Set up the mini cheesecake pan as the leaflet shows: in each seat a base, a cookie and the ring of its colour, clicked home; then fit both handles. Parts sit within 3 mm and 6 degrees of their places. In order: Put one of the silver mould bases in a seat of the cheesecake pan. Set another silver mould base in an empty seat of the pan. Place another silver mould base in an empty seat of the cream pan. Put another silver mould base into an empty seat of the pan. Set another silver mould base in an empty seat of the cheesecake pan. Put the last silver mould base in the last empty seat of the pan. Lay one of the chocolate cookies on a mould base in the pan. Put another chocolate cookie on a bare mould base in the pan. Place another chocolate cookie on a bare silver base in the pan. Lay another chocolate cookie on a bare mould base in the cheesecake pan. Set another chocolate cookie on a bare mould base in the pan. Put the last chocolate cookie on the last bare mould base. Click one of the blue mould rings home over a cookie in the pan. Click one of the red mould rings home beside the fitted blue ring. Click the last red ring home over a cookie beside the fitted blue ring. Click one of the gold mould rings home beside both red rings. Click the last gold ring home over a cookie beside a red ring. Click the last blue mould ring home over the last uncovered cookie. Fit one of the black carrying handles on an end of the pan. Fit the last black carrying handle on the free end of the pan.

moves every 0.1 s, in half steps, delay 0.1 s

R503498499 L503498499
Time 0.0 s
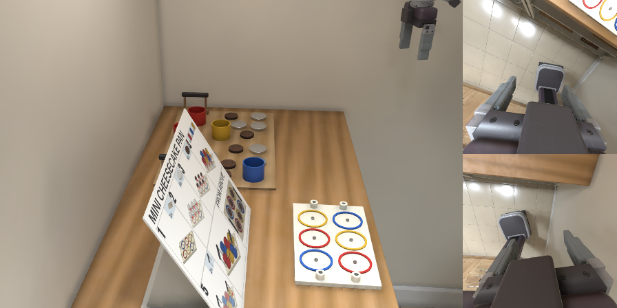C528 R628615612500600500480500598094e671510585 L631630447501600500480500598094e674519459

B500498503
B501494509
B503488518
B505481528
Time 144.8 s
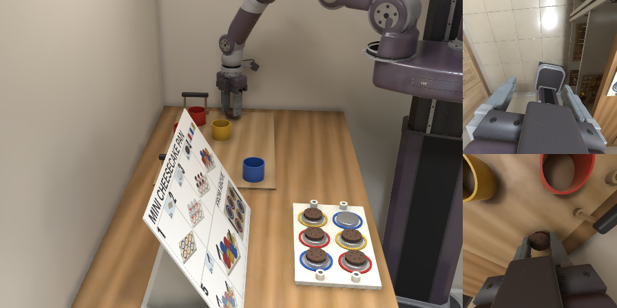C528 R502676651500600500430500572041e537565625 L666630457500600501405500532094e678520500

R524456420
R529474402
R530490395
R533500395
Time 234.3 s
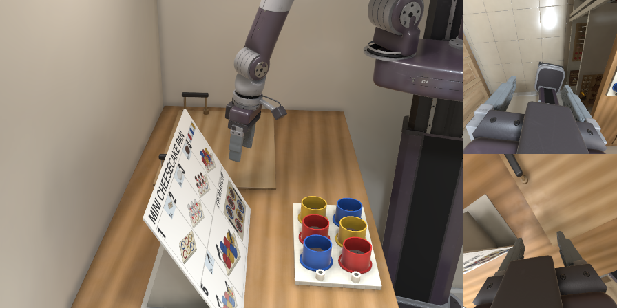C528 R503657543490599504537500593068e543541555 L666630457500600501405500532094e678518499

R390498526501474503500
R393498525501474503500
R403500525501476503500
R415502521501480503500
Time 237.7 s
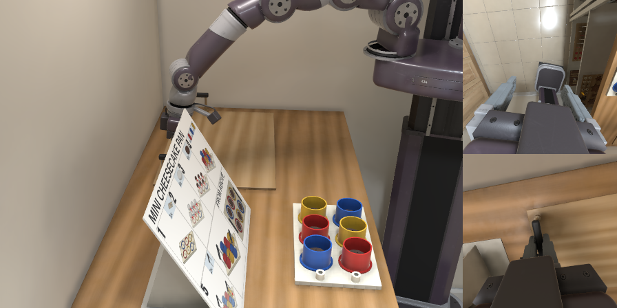C528 R465668552488599501506500600013e526568563 L666630457500600501405500532094e678518499

R503498502499500502495
hold
R503498502500500500500
hold
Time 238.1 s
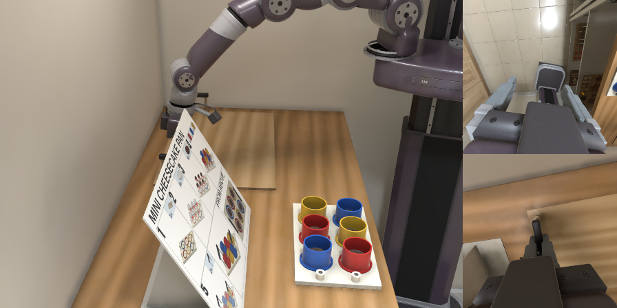C528 R465668553487599500506500600013e526568563 L666630457500600501405500532094e678518499

hold
R503490499
R503480499
R502470501
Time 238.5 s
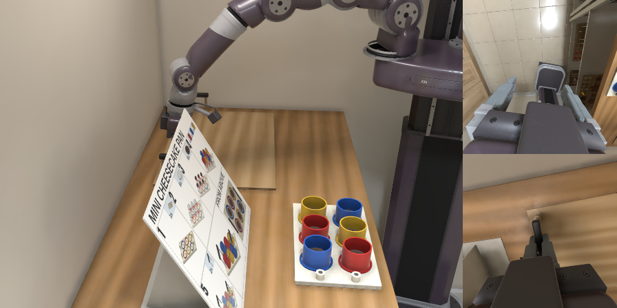C528 R465667552488599501506500600013e526568563 L666630457500600501405500532094e678518499

R507462500
R528460490
R553460477
R579468468
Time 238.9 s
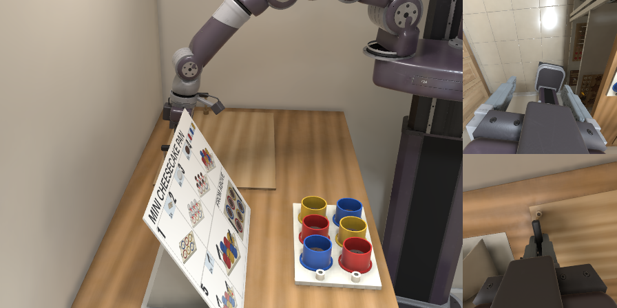C528 R469660551487599500506500600013e528560563 L666630457501600501405500532094e678518499

R595478457
R605484454
R603486455
R603488455499502497500
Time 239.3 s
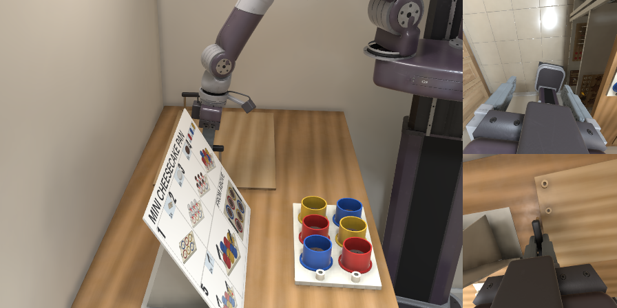C528 R488656542487599501506500600013e537547557 L666630457500600501405500532094e678518499

R605488454
R605488454
R605486454
R603486453
